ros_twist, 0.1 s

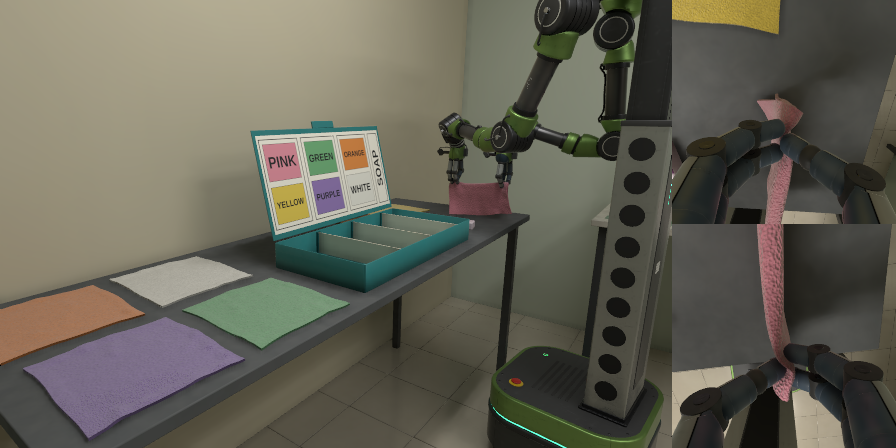R 360 -79 137, 0 -2 -100, 9 -100 2, 0, tips 0 -6 141, 12 8 144, -12 8 144. L 552 -65 136, 0 1 -100, 8 -100 -1, 0, tips 0 5 141, 12 -8 145, -12 -7 144. Base. Camera -414 1591 399, 69 -69 -23, -71 -71 0

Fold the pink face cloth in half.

right_twist: {linear: {x: 0.003, y: -0.019, z: 0.043}, angular: {x: 0.00, y: 0.00, z: 0.00}}
right_gripper: {position: 0.000}
right_thumb: {thumb_x: 0.000, thumb_y: 0.000, thumb_z: 0.000}
right_index: {index_x: 0.000, index_y: 0.000, index_z: 0.000}
right_middle: {middle_x: 0.000, middle_y: 0.000, middle_z: 0.000}
left_twist: {linear: {x: 0.003, y: -0.016, z: 0.041}, angular: {x: 0.00, y: 0.00, z: 0.00}}
left_gripper: {position: 0.000}
left_thumb: {thumb_x: 0.000, thumb_y: 0.000, thumb_z: 0.000}
left_index: {index_x: 0.000, index_y: 0.000, index_z: 0.000}
left_middle: {middle_x: 0.000, middle_y: 0.000, middle_z: 0.000}
cmd_vel: {linear: {x: 0.000, y: 0.000}, angular: {z: 0.00}}
